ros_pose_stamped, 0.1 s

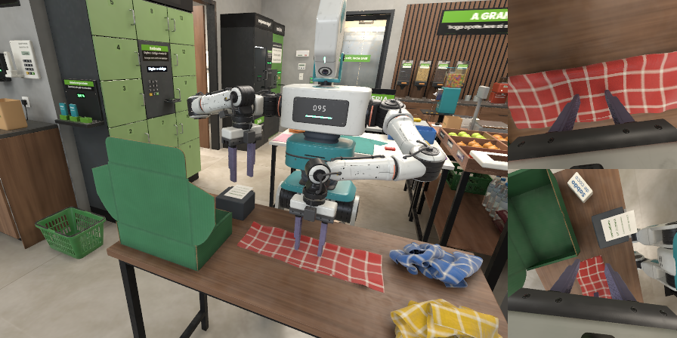R 428 -179 202, 0 0 -100, -91 41 0, 60. L 470 76 20, 1 0 -100, 1 100 0, 61. Base. Camera 1186 205 558, -85 -38 -36, -42 91 2
right_pose: {position: {x: 0.4282, y: -0.1786, z: 0.2021}, orientation: {x: 0.545, y: -0.839, z: 0.001, w: 0.000}}
right_gripper: {position: 0.0604}
left_pose: {position: {x: 0.4696, y: 0.0762, z: 0.0205}, orientation: {x: 0.004, y: 1.000, z: 0.002, w: 0.004}}
left_gripper: {position: 0.0606}
base: {forward: 0.0000, left: 0.0000, turn_left: 0.000}

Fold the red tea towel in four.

left_pose: {position: {x: 0.4696, y: 0.0762, z: 0.0185}, orientation: {x: 0.004, y: 1.000, z: 0.002, w: 0.004}}
base: {forward: -0.0002, left: 0.0000, turn_left: 0.000}
